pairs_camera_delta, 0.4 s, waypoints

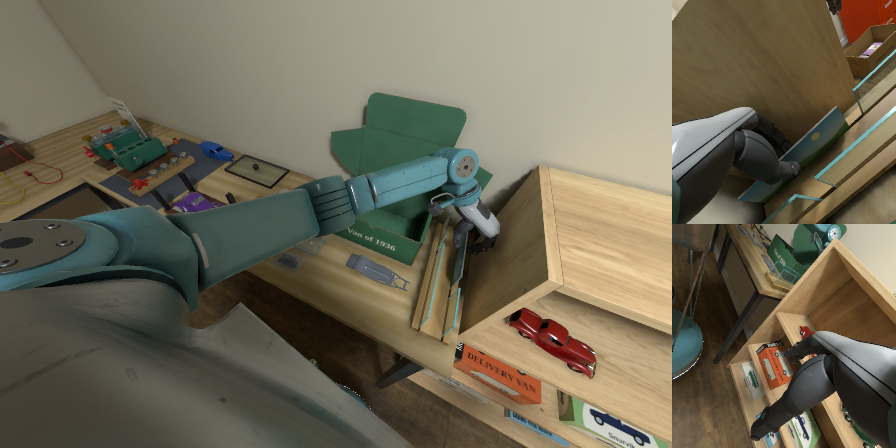R 431 479 217, 0 64 77, -8 -77 63, 96, tips 15 -12 123, 21 106 124, 4 106 125. L 321 56 558, 1 65 76, -88 -36 31, 16, tips 16 -31 125, 21 -62 126, 4 -62 125. Base. Head 35 50. Camera 1335, 0 -64 -77

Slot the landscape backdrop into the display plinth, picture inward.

R: position x=+0 y=+0 z=+0 | L: position x=+0 y=+0 z=+0 rotation rx=+0.2 ry=+0.3 rz=+0.5 grip=-16 thumb thumb_x=+0 thumb_y=-10 thumb_z=-1 index index_x=+0 index_y=+10 index_z=-2 middle middle_x=+0 middle_y=+10 middle_z=-2 | head pan=-1.0 tilt=+0.0
